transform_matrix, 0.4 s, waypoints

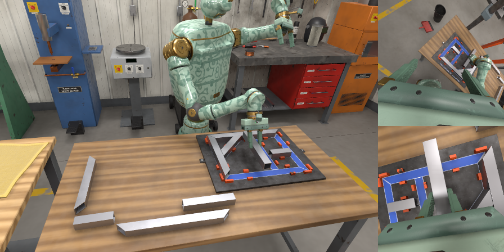R 546 -217 100, 36 -25 -90, -58 -81 0, 32. L 407 210 456, 51 -26 -82, -10 -97 24, 110. Base. Camera 909 -1052 739, -57 62 -54, 72 69 3
right matrix: 0.731 -0.582 0.357 0.546 -0.525 -0.813 -0.251 -0.217 0.436 -0.005 -0.900 0.100; gripper: 0.032
left matrix: 0.854 -0.103 0.509 0.407 0.036 -0.966 -0.256 0.210 0.518 0.237 -0.822 0.456; gripper: 0.110
base: 0.000 0.000 0.000

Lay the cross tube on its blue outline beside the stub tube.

right matrix: 0.730 -0.581 0.359 0.557 -0.525 -0.814 -0.250 -0.126 0.437 -0.005 -0.899 0.091; gripper: 0.000
left matrix: 0.854 -0.104 0.509 0.407 0.036 -0.966 -0.257 0.209 0.519 0.238 -0.821 0.456
base: 0.000 0.000 0.001
